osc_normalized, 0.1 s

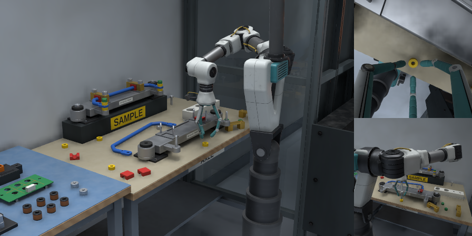R 334 -145 875, -1 0 -100, -17 -99 0, 40, tips 0 -27 200, 23 13 199, -23 13 199. Base. Camera -557 1728 1648, 46 -83 -32, -87 -49 0

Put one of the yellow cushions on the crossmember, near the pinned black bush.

[0.000, 0.000, 0.000, 0.000, 0.000, 0.000, 0.54, 0.000, 0.000, 0.000, 0.000, 0.000, 0.000, 0.000, 0.000, 0.000, 0.000, 0.000, 0.000]
